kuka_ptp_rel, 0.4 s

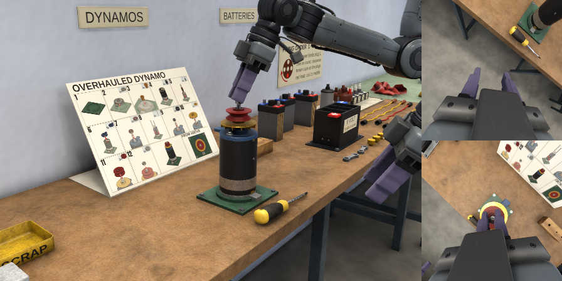R joints 4 -3 -9 109 -18 -88 13, 512 -130 251, 41 11 -90, 24 -97 0, 16. L joints -38 12 -10 127 -17 -56 20, 294 147 153, 45 -24 -86, -27 -95 13, 50. Torso joints 617. Base. Camera 562 771 427, 1 -95 -30, -100 -1 -1

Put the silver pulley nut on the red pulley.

R: PTP_REL {A1 0.63, A2 -1.10, A3 0.72, A4 1.35, A5 -0.23, A6 -2.25, A7 -0.77}
R: GRIP(0.4)
L: PTP_REL {A1 0.05, A2 -0.02, A3 -0.05, A4 -0.01, A5 0.04, A6 -0.03, A7 -0.02}
